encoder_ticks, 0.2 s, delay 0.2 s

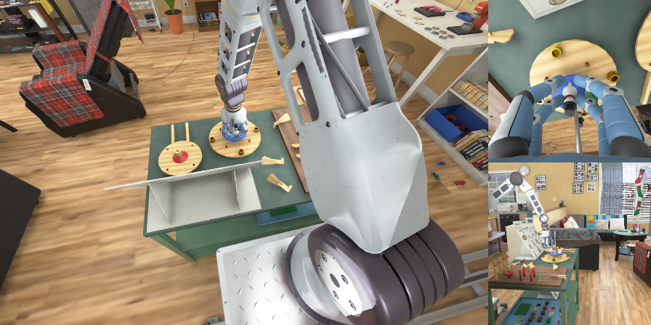R joints -10 47 109 -12 18 -53, 787 86 113, 14 -4 -99, 27 96 0, 12, tips 18 -14 146, 18 14 147, -18 15 147, -18 -15 147. Torso joints 504. Base. Camera 230 174 703, 55 -13 -82, -22 -98 0
1930,2578,3283,1915,2250,1441,12,18,-14,146,18,14,147,-18,15,147,-18,-15,147,504,0,0,2048

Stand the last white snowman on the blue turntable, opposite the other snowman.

1931,2582,3283,1915,2245,1441,13,18,-14,147,18,14,147,-18,9,145,-18,-9,145,504,0,0,2048
